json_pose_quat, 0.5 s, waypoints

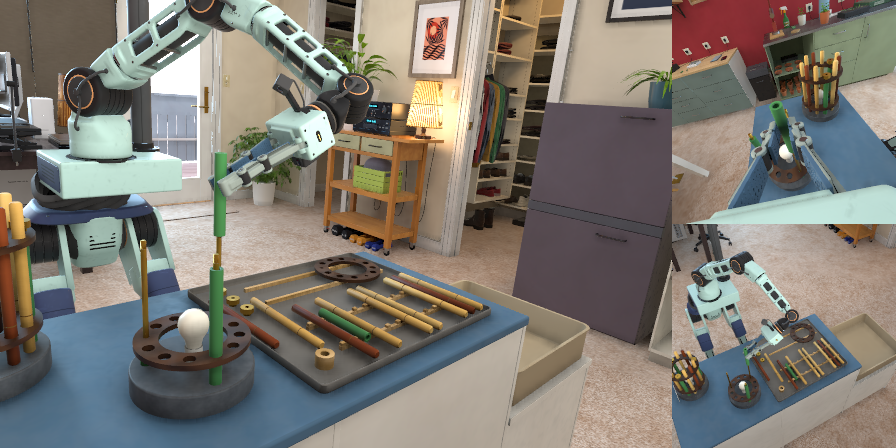R 597 4 999, 1 -88 -47, -100 -1 0, 16. Base. Camera 1232 -363 1131, -71 66 -25, 67 74 7
{"arm": {"position": [0.597, 0.004, 0.999], "rotation": [0.363, 0.610, -0.603, 0.364], "gripper": 0.016}, "base": [0.000, 0.000, 0.000]}

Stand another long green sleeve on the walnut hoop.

{"arm": {"position": [0.597, 0.004, 0.920], "rotation": [0.363, 0.612, -0.602, 0.363], "gripper": 0.000}}
